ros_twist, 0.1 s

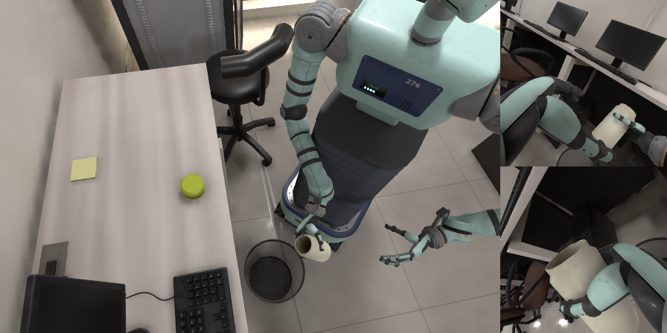R 469 49 665, 66 75 -4, 60 -55 -58, 53, tips 13 6 104, 17 71 105, 3 72 105. L 344 213 736, 25 -93 -28, -97 -24 -6, 81, tips 13 10 103, 18 -89 104, 3 -90 105. Camera 743 0 1579, -40 -27 -88, -57 82 1

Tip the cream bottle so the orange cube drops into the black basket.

right_twist: {linear: {x: -0.036, y: 0.043, z: -0.081}, angular: {x: 1.02, y: 0.71, z: 0.08}}
right_gripper: {position: 0.038}
right_thumb: {thumb_x: 0.000, thumb_y: 0.000, thumb_z: 0.000}
right_index: {index_x: 0.000, index_y: 0.000, index_z: 0.000}
right_middle: {middle_x: 0.000, middle_y: 0.000, middle_z: 0.000}
left_twist: {linear: {x: 0.000, y: 0.000, z: 0.000}, angular: {x: 0.00, y: 0.00, z: 0.00}}
left_gripper: {position: 0.081}
left_thumb: {thumb_x: 0.000, thumb_y: 0.000, thumb_z: 0.000}
left_index: {index_x: 0.000, index_y: 0.000, index_z: 0.000}
left_middle: {middle_x: 0.000, middle_y: 0.000, middle_z: 0.000}
